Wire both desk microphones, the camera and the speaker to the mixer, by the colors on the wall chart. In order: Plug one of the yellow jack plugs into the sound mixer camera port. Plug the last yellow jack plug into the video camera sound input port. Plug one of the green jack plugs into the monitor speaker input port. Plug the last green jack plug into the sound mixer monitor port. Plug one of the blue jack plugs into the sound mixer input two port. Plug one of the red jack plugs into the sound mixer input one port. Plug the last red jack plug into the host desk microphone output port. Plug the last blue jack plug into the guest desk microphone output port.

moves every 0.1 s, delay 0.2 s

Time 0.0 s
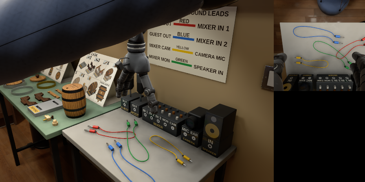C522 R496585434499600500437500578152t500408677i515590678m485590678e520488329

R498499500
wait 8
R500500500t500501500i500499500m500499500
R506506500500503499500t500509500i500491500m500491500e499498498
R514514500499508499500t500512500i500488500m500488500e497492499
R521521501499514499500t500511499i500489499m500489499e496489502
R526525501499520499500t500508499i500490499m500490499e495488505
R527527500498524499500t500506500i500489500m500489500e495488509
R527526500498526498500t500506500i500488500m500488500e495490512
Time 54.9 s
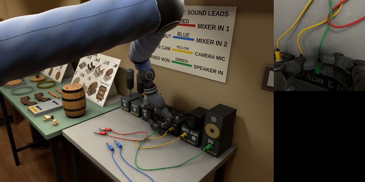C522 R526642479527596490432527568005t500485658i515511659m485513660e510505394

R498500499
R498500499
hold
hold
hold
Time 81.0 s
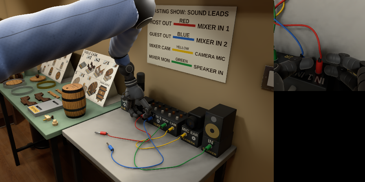C522 R503641503528596490434526570026t500475660i515523660m485523660e494505418

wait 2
R492487498500499500500e498491499
R484476494500495501500e499481494
R477475488500484501500e504476485
R474483483499472502500e509477477
R474491481499467503500e511481475
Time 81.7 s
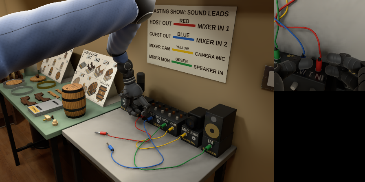C522 R500637502528596491432526568027t500475659i515524660m485524660e494499416

R476496484499466504500e511486477
R478498486498466503500
R478498487497465503500
R479499487497465503500
R480498487498466503500e507492482
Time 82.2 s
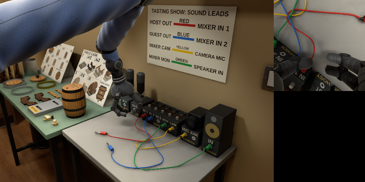C522 R487632494525597505405523519027t500475659i515524660m485524660e498488404

R481499487497466502500e505490484
R480499487497466502500e504493487
R480499488497466502500e504494488
R480500488497466501500
R479501487496466500500
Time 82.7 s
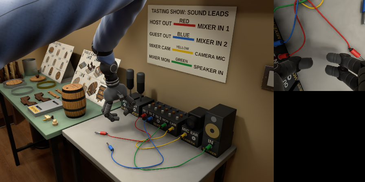C522 R477632487515598513412519457027t500475659i515524660m485524660e501482396

R477502486496466500500e506504493
R475505485496466500500e511513493
R475510485497467500500e507513498
R481515489498476500500
R488517494499486500500
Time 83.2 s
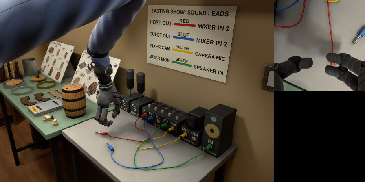C522 R465634480506599513455514412027t500475659i515524660m485524660e502482392

R495511498499494500500
hold
R499499500
hold
R498500500t500501500
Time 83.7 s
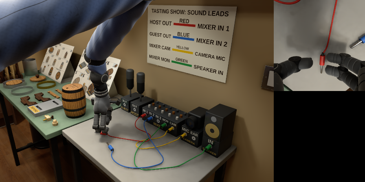C522 R460640477502599512478512403027t500475659i515524660m485524660e503485394

R499508499t500503499i500498499m500498500
R499516498t500502500i500498500
R499519498t500503499i500498499m500498499e509524502
R499516500t500505497i500496498m500496498e513530498
R499511500t500499500i500500501m500500501e510525498
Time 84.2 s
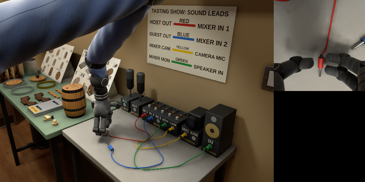C522 R460645476502599512478512403023t500477658i515523660m485522660e504488395

R499506500t500500501i500498500m500499500
Rt500497502i500501501m500501501
Rt500499501
R499500500500500499500
hold
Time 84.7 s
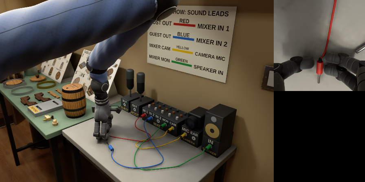C522 R460649476502599512478512403021t500478658i515521660m485521659e507497395

Rm500501501
hold
R499500500
R499501500i500502501
hold
Rm500502502
hold
Ri500502502
Rt500504500i500497501m500497501
Rt500505500i500496501m500496501
Rt500505500i500495501m500496501
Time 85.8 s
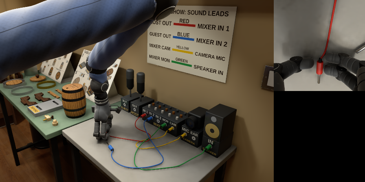C522 R460649476503599512478512403021t500477659i515521660m485521659e507497395

Rt500504500i500495500m500496500
Rt500503500i500495500m500496500
Rt500499499i500500501m500500501
Rt500501499i500499500m500499500
Rt500504498i500497499m500497499
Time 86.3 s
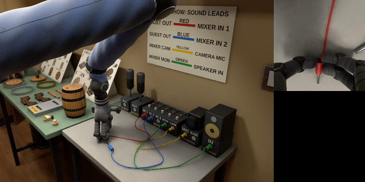C522 R460649476503599512478512403010t500483659i515515660m485516659e507497395

Rt500506497i500496498m500496498
hold
Rm500496499
hold
hold
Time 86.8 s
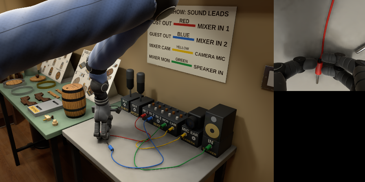C522 R460649476503599512478512403008t500484657i515514659m485515659e507497395

Ri500496499
hold
hold
R498496500
R498492500
R499489500m500495498
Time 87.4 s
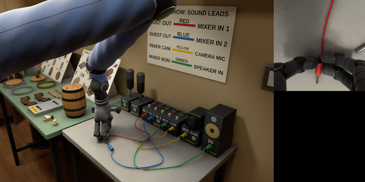C522 R460649476503599512478512403007t500484657i515513660m485515659e507497395

R499487500t500504499
R498483500i500496498
R498481500
R499486500t500505498
hold
